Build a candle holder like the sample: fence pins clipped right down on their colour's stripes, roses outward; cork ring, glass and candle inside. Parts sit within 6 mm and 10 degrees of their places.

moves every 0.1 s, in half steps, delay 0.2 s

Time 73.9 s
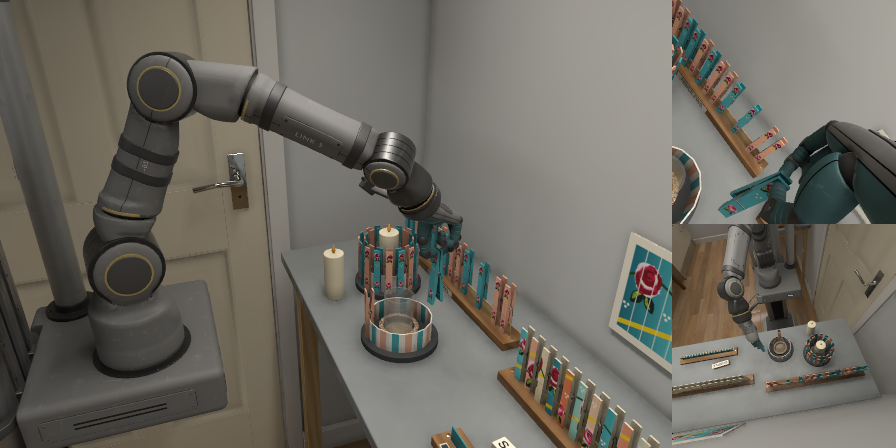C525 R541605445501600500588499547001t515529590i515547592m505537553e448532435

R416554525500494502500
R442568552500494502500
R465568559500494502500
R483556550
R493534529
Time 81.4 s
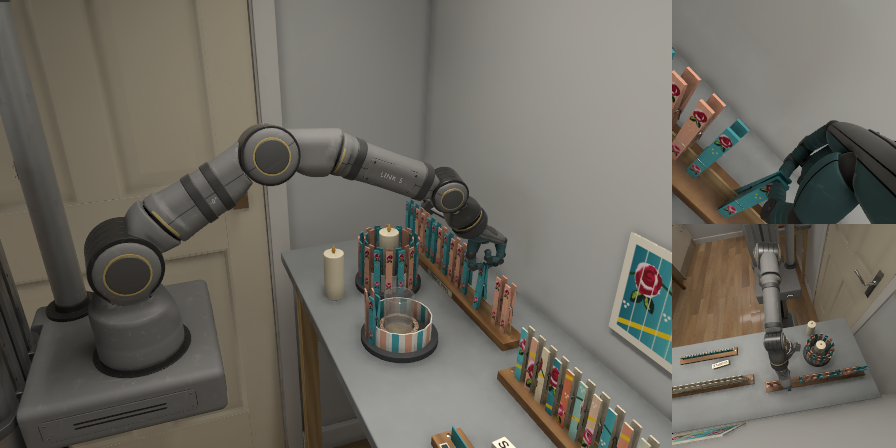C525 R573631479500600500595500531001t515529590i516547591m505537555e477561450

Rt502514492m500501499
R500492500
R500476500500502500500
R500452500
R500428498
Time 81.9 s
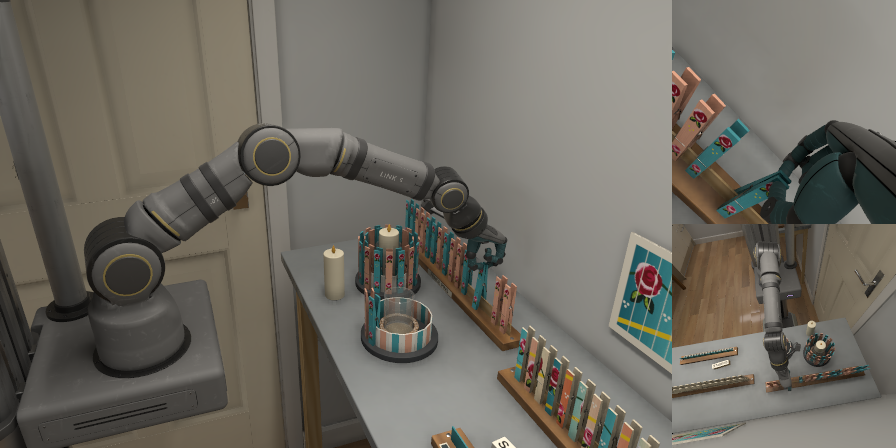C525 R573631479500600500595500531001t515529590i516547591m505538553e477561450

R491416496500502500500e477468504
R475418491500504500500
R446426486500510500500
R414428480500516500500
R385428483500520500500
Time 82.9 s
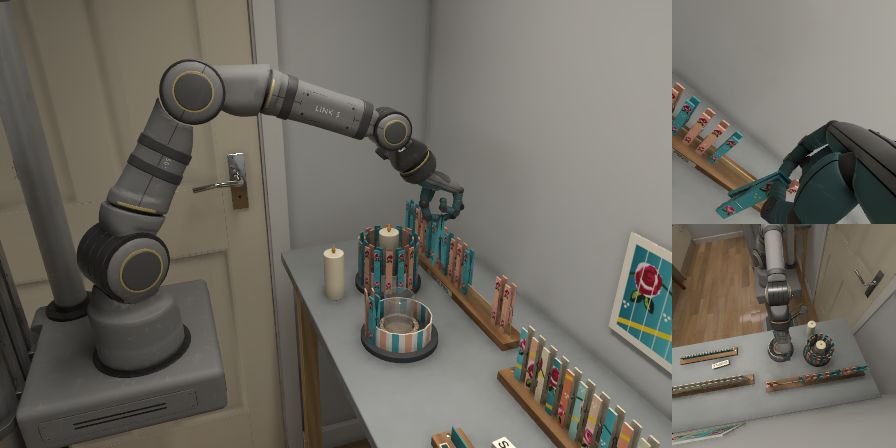C525 R547603477501600500599499515001t515529590i516547592m505538553e451537450

R370530501500536502500
R395548485500536502500
R428564462498534502500
R458576441498530502500
R481574436498522500500
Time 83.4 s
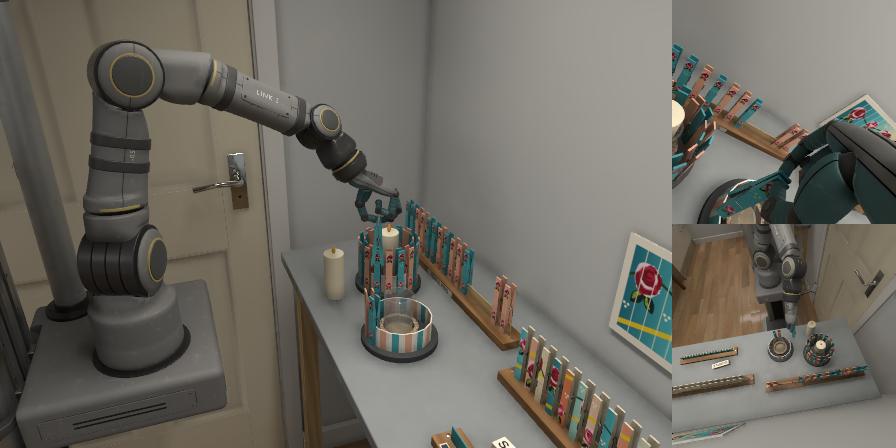C525 R520606478500600501599500490001t515529590i516547592m505538553e432529441

R497560440500514500500
R502538458
R504520476
hold
hold
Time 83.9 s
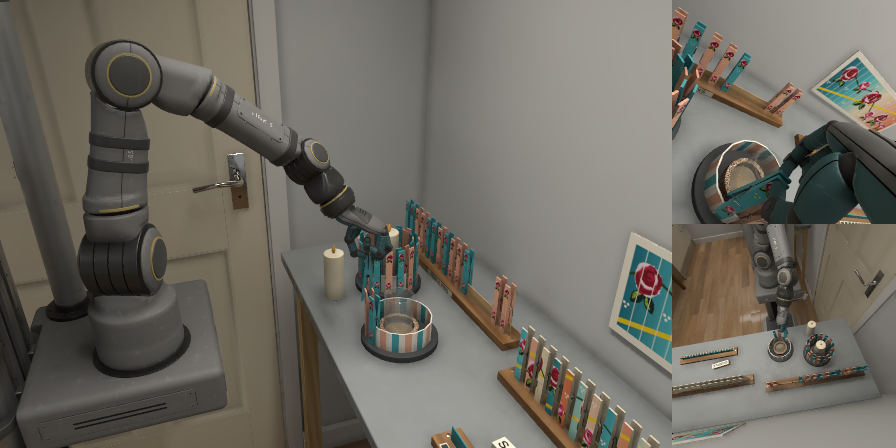C525 R517619467500600500597500477001t515529590i516547592m505538553e431529440

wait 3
R501504494
R502510490
R501520486
R500528488
R500538490
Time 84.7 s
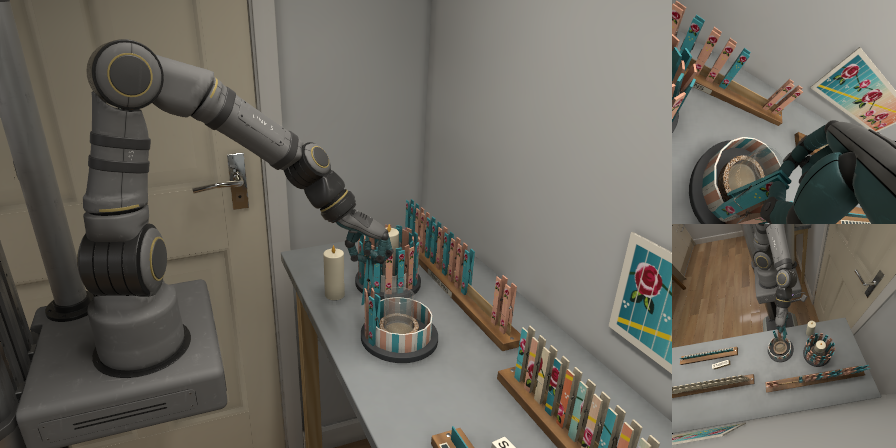C525 R517620466500600500597500477001t515529590i516547592m505538553e432529441

R501544494
R501544496
R500540498
R500530498
R502520498
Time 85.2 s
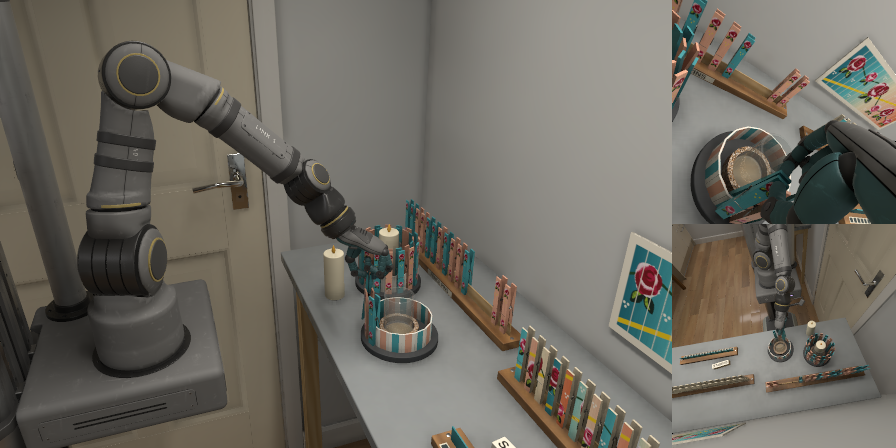C525 R517627464500600500597500477001t515529590i516547592m505538553e433531448

R502512498
hold
hold
hold
hold
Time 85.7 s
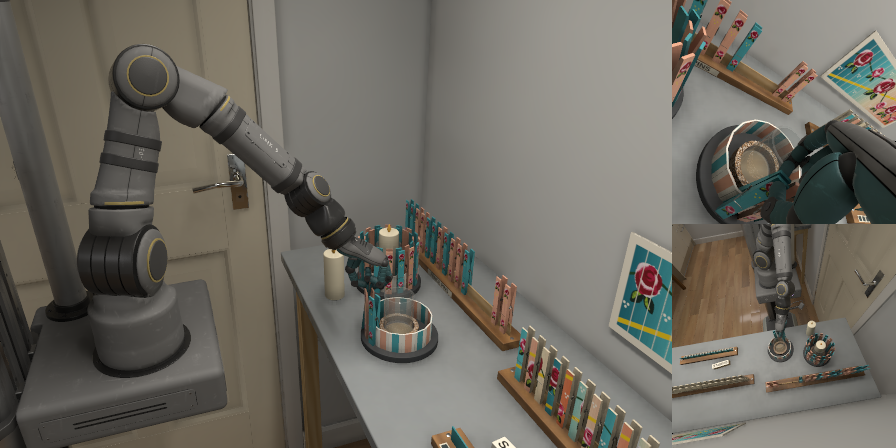C525 R517632464500600500597500477001t515529590i516547592m505538553e434533452

Rt501507496i501493496
Rt500501500i500499500
Rt500499500i500501500
Rt500500499i500500499
Rt500500499i500501499
R500496498t500499499i500501499
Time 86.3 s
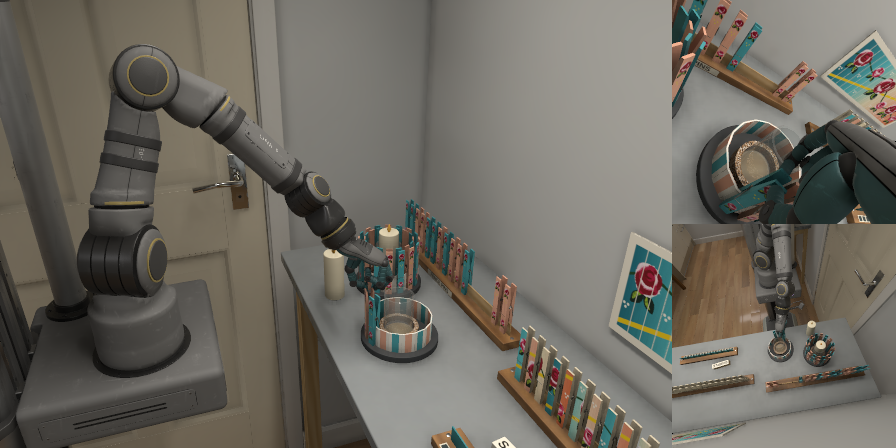C525 R517632464500600500597500477005t515526591i516550593m505538553e434533452

R500484498t499493499i499509499m500499503
R502468498t499492499i498511499m500499506
R508454501500498500500t499494500i498508500m500499506
R515446505500496500500t500499500i499502500m500500505
R537444509500488500500m500500504
R561444513500482500500
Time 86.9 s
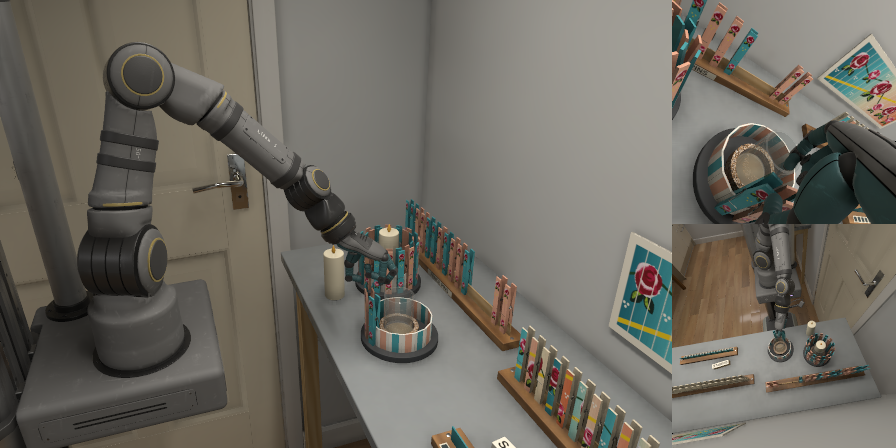C525 R517628464500600500597500478018t514518590i514560591m505537558e433531448

R593450515500476500500
R620460512500472500500
R643472508500468500500
R656482502500464500500
R661494499500462500500
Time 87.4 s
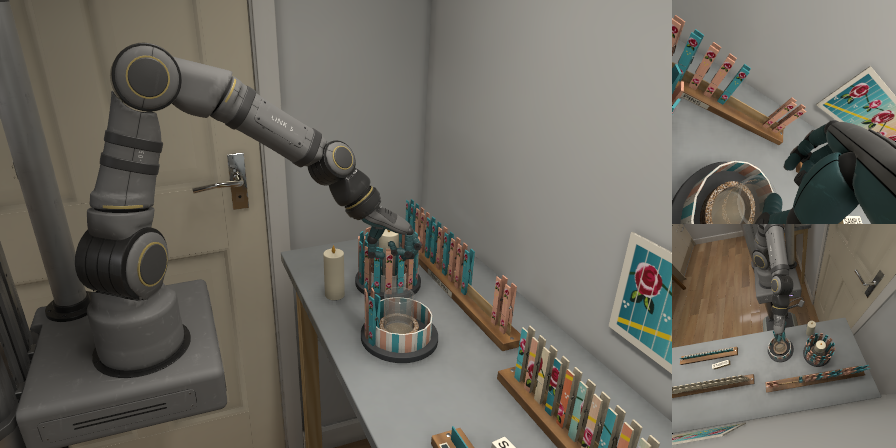C525 R530617467500600500599500489016t514519590i514560591m505537562e439531446

R661504497502462500500
R647518494502464498500
R632530492502468498500
R605544491502472498500
R579552490502476498500
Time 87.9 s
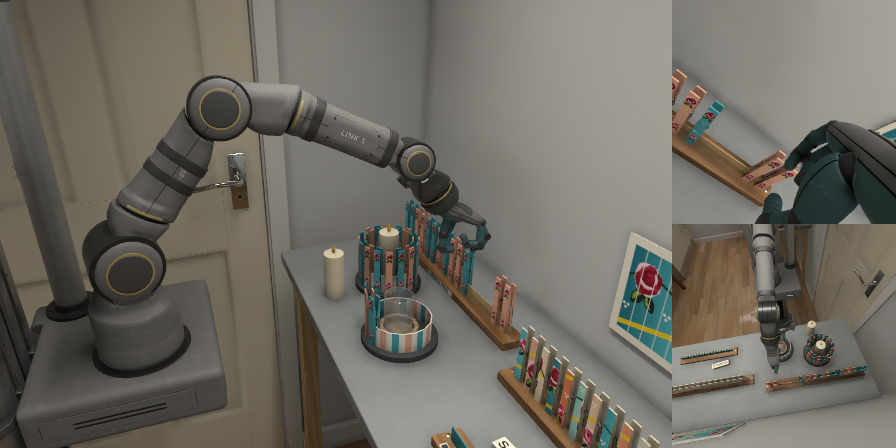C525 R561616467499600499599501515016t514519590i514560591m505537562e464544445

R550556493500484498500
R525556496500490498500t500502500i500497500
R510550500i501498499
R502542498t500506499i501494498m500500498
R500528500t500501500i500499500m500500501
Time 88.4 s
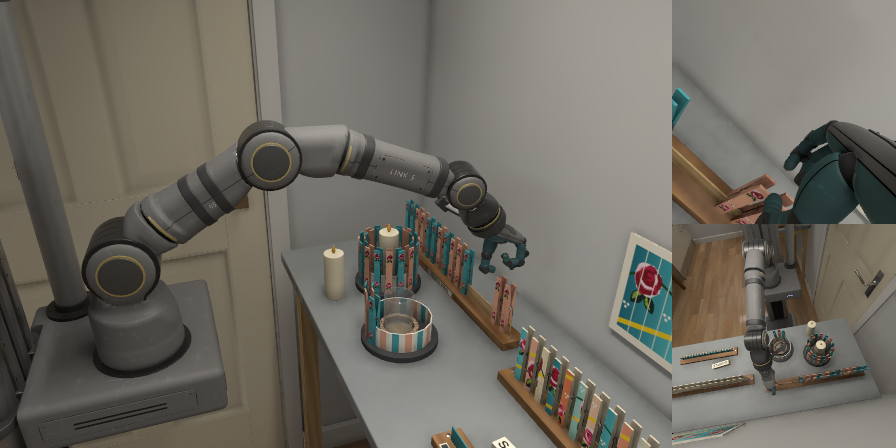C525 R577625466500600500595500530016t514519590i514559591m505537562e479559440

Rt500504499i500496499m500500499
Rt500499501i500502501m500500501
hold
hold
Rt500502501i500498501
